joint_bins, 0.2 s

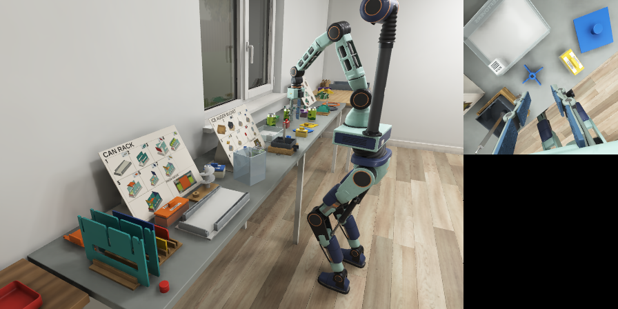R joints -14 20 -27 117 12 46 -3, 443 -66 167, 0 0 -100, -29 -96 0, 50. Torso joints 361. Base. Camera -423 1643 620, 59 -72 -35, -78 -63 -2

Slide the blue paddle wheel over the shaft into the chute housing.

128 128 128 128 128 128 128 91 128 126 115 128
